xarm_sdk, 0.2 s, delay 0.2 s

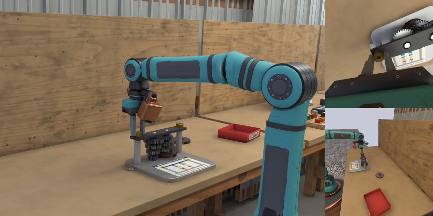R 587 22 139, 0 0 -100, -18 -98 0, 28. Camera -459 1051 525, 66 -73 -20, -74 -67 3
arm.set_servo_cartesian([586.6, 21.5, 139.2, 180.0, 0.1, -10.5])
arm.set_gripper_position(219)

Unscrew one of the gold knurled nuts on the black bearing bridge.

arm.set_servo_cartesian([586.2, 21.8, 138.5, 180.0, 0.1, -10.6])
arm.set_gripper_position(335)
